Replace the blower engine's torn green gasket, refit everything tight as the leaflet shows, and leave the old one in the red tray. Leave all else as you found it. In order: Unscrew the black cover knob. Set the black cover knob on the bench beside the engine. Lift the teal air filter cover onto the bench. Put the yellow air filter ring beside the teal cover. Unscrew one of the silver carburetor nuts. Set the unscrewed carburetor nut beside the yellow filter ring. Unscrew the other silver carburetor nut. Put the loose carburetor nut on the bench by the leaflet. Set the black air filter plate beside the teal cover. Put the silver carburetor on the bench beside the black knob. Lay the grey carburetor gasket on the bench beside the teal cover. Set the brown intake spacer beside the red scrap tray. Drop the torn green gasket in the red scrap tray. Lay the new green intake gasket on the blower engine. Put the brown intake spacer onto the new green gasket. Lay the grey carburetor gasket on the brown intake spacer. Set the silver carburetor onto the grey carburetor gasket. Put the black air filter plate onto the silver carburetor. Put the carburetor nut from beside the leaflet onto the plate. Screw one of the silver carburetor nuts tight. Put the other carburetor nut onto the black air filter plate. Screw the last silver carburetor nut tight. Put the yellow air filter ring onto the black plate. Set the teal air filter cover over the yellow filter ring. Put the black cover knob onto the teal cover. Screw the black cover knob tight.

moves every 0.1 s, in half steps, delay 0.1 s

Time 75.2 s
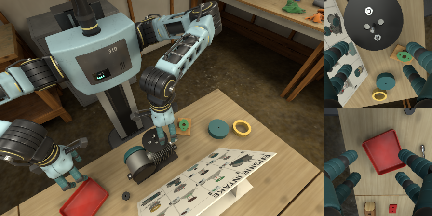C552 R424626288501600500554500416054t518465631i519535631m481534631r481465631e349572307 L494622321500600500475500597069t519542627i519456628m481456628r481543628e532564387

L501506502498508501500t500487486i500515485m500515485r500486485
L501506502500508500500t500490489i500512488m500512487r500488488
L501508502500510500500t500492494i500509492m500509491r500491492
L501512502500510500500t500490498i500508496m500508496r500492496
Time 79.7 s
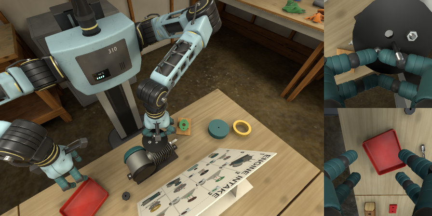C552 R424626288501600500554500416054t518465631i519535631m481534631r481465631e349572307 L489635324500600499400500493000t519508609i519491609m481495608r481505608e530562387

Lt500490492i500515488m500512490r500488490
Lt500495496i500508494m500506495r500494495
L502502506503502501500t500501500i500499500m500499500r500501500
L506502505503528501500t500502500i500498500m500498500r500502500
L513502502500574500500t500504500i500496500m500497500r500503500
L518500498500616500500e515524501
L523500495500642500500e515526501
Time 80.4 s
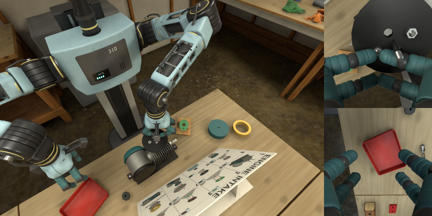C552 R423626288501600500554500416054t518465631i519535631m481534631r481465631e349572307 L490635325500600500400500506003t519510609i519490609m481492608r481507608e531563387

L520500490500650500500i500499500m500497500r500503500e512526498
L519500486500652500500e509528495
L514498483498652501500i500501500m500498501r500502501e503526491
L508498481500652500500e500526487
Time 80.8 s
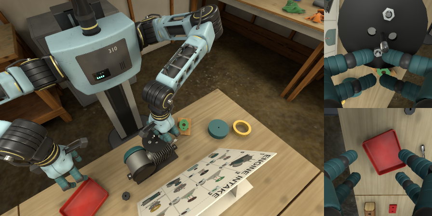C552 R424626288501600500554500416054t518465631i519535631m481534631r481465631e349572307 L493635323500600500436500577008t519512609i519488609m481490608r481510608e533567387

L504498480500652500500r500501501e498526486
L500500479500654500500e494526481
L496500482498628501500e493518483
L497500490500582500500
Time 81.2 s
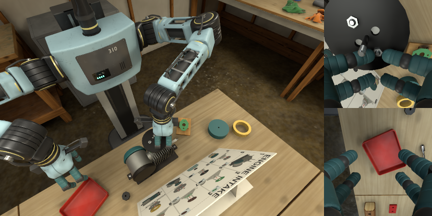C552 R424626288501600500554500416054t518465631i519535631m481534631r481465631e349572307 L494635319500600500517500599007t519512609i519489609m481489609r481511609e533571385

hold
hold
hold
hold
